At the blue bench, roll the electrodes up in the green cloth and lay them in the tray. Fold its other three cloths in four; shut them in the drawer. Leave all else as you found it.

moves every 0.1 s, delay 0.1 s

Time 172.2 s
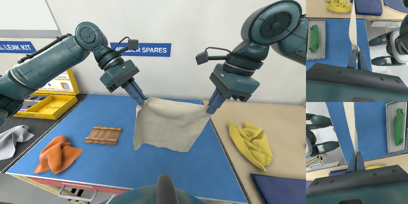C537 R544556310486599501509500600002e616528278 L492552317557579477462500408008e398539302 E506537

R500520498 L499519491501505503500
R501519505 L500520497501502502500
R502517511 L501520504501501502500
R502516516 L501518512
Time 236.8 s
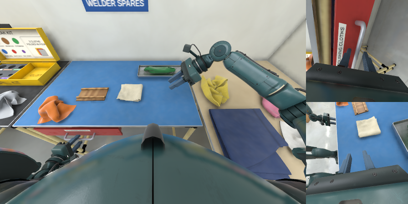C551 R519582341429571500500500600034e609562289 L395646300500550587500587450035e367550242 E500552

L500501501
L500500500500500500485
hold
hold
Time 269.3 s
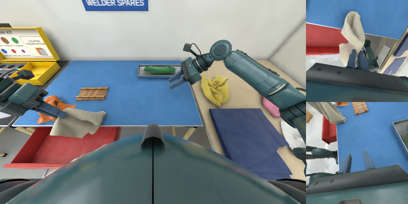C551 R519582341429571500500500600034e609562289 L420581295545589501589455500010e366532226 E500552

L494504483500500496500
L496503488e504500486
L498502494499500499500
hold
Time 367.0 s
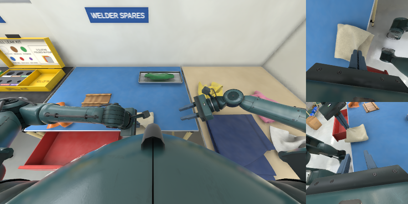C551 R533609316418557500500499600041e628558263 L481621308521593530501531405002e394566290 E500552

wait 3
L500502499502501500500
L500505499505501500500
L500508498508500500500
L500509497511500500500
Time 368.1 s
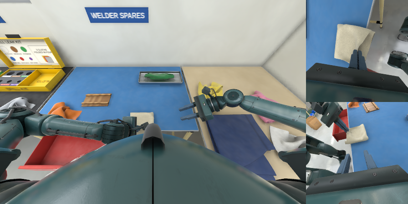C551 R533609316418557500500499600041e628558263 L481627306521585548501549413002e394573285 E500552

L500505498507500500500
L501504498505500500512
L500501500
L500497502501500500517
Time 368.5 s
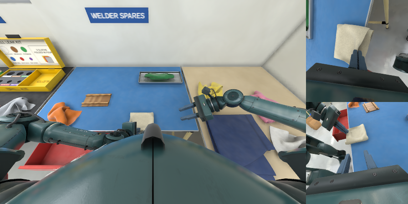C551 R533609316418557500500499600041e628558263 L481629305522579557501558418004e395576283 E500552

L500497499
L500498493500500500513
L500499488
L500499486500501500516
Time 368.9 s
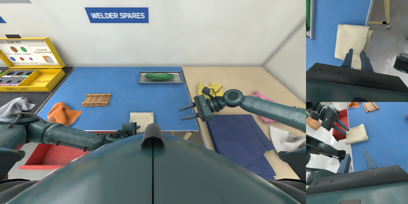C551 R533609316418557500500499600041e628558263 L481628304522579557501559419029e395576283 E500552

L500500488502501500500
L500501491505500499515
L500505494508500499500
L500508496511501499514
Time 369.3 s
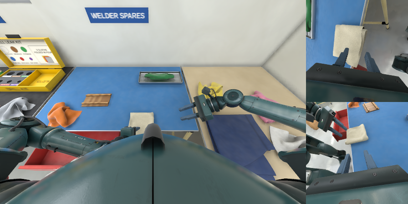C551 R533609316418557500500499600041e628558263 L481628299523577560500561421054e395579281 E500552

L500509498512502498500
L500509500509501499511
L500510505505500499500e501502500
L500511509503501500508
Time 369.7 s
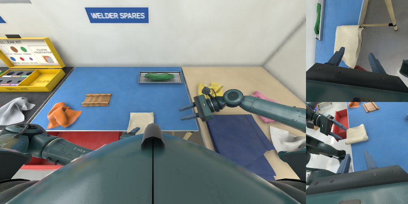C551 R533609316418557500500499600041e628558263 L481632298525567570500573431077e395583277 E500552

L500509513
L500506513500500500500
L500502514
L499500514
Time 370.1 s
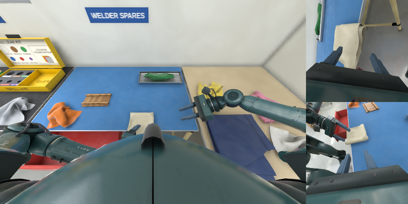C551 R533609316418557500500499600041e628558263 L481635303525565572500574433085e395582278 E500552

L500500513
L500500511
L500500509
L500500507
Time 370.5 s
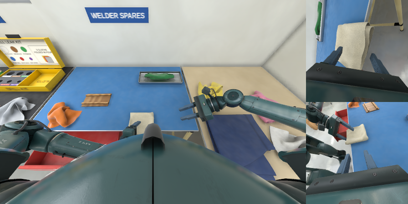C551 R533609316418557500500499600041e628558263 L481636308525565572500574433085e395580280 E500552

hold
hold
hold
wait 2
L500500499
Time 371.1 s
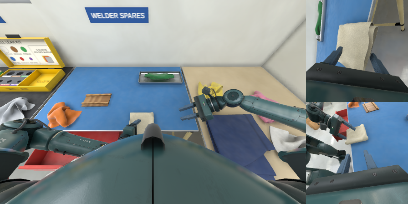C551 R533609316418557500500499600041e628558263 L481636310525565572500574433085e395580280 E500552

hold
hold
hold
L500498500500500500493
L500496500500500500483
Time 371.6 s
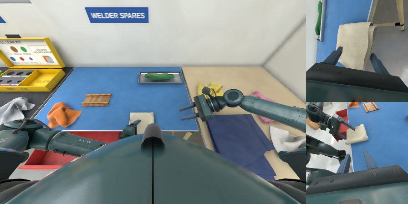C551 R533609316418557500500499600041e628558263 L481636310525565572500574433085e395580280 E500552

L500495500
L500495499500500500482
L500495497
L500495496500500500490
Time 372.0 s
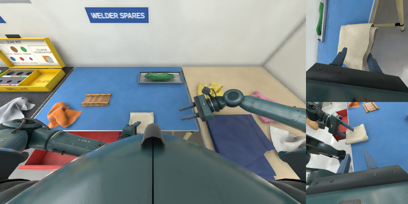C551 R533609316418557500500499600041e628558263 L481633310525565572500574433058e395579280 E500552

L500495497
L500495497500500500492
L500495498
L500494497500500500493
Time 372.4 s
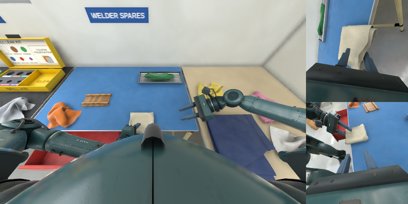C551 R533609316418557500500499600041e628558263 L481631308525565572500574433041e394579280 E500552

L500494498e500497503
L500495499500500500494
L500496501
L500498502500500500494
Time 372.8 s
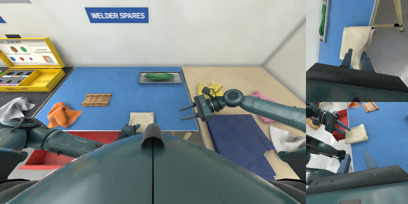C551 R533609316418557500500499600041e628558263 L481629307525565572500574433029e394578281 E500552

L500500504
L500501504500500500493
L500502502
L500503499500500500494
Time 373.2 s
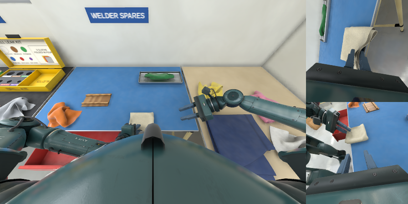C551 R533609316418557500500499600041e628558263 L481629309525565572500574433016e394578281 E500552

L500504498
L500503498500500500495
L500502498
L500502499
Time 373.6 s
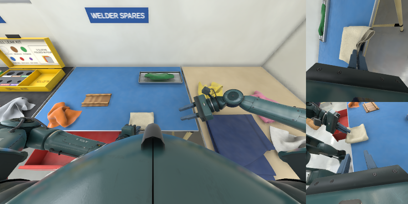C551 R533609316418557500500499600041e628558263 L481630308525565572500574433004e394579281 E500552

hold
hold
hold
L500498500498500500500
L500496500496500500500
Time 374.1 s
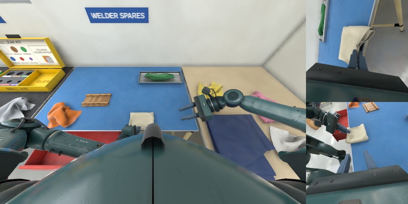C551 R533609316418557500500499600041e628558263 L481631308525565572500574433004e394579280 E500552

L500495502494500500500
L500493502492500500500
L500493502491500500500
L500492502490500500500
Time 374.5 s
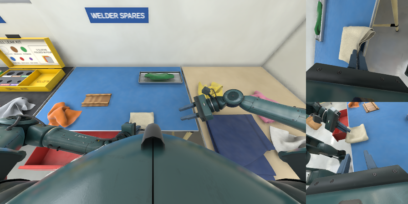C551 R533609316418557500500499600041e628558263 L481628308525570566500568427004e394576282 E500552

L500492501490500500500
L500492501491500500500
L500492501491500500500
L500492501491500500500
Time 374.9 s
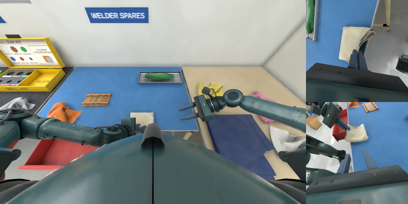C551 R533609316418557500500499600041e628558263 L481625309525580555501556417004e392570285 E500552

L500493501491500500500
L500494501492500500500
L500495501495500500500e500490506
L500497500496500500500
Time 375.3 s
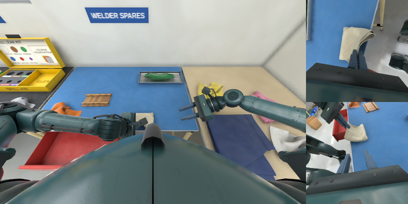C551 R533609316418557500500499600041e628558263 L481622309526585545501547412004e392567287 E500552

L500498500
hold
hold
hold
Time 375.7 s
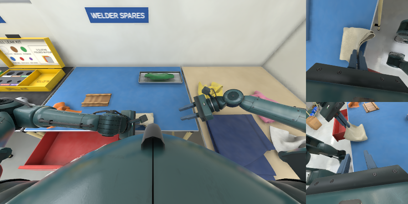C551 R533609316418557500500499600041e628558263 L481621310526587542501544410004e392565288 E500552

L500496503498500500500
L500490506495500500500
L499484510491500500500
L498481511489500501500
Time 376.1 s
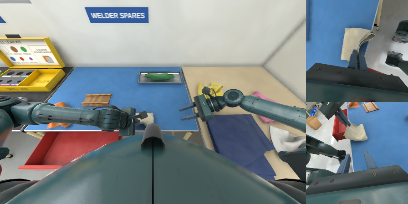C551 R533609316418557500500499600041e628558263 L481618311526589538501539408004e392563289 E500552

L497480510488500500500
L496481509488500500500
L494481508489500500500
L490482507490500500500
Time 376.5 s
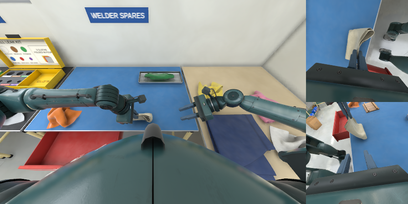C551 R533609316418557500500499600041e628558263 L479610316525594522501523403004e391555292 E500552

L483483505491500500500
L477484505492500500500
L474486504493500500500
L473490502493500500500
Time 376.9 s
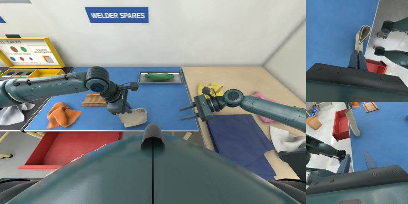C551 R533609316418557500500499600041e628558263 L471602318526596510501511401004e387549289 E500552

L474494500494500500500
L475498498496500500500
L475500494498500500500
L475500490
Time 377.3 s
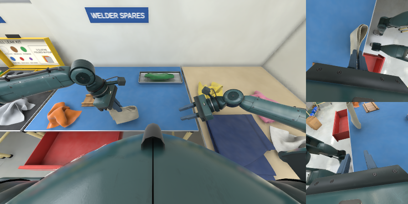C551 R533609316418557500500499600041e628558263 L460600317526596503501503400004e380546282 E500552

L475500487499500501500
L475500485
L476501483498500500500
L476501482
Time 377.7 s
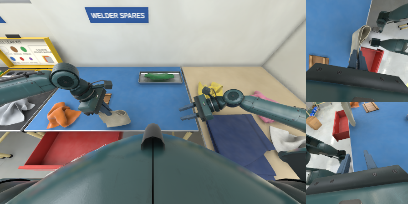C551 R533609316418557500500499600041e628558263 L448600311526597502501502400004e372544267 E500552

L476500481
L477500481
L478500481499500500500
L478500482
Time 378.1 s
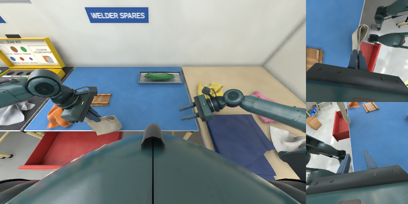C551 R533609316418557500500499600041e628558263 L439600304526597502501501400004e368542257 E500552

L479502483
L479505484
L479510483500500501500
L479515482501500501500
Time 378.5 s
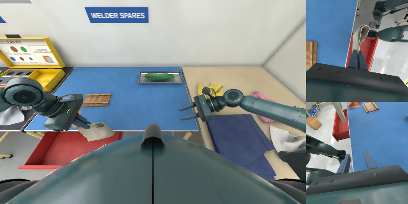C551 R533609316418557500500499600041e628558263 L430602296526597501501501400004e365538243 E500552

L482520484
L486522488502500500500
L492523495504500500500
L497523499507500500500
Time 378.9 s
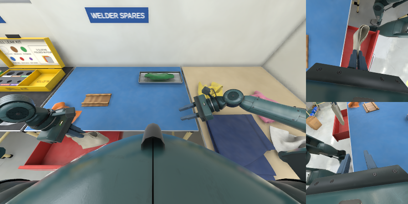C551 R533609316418557500500499600041e628558263 L423610290526597504501503400004e365535232 E500552

L499525502510500500500
L500527504511500500500
L500528505512500500500
L500527506512500500500
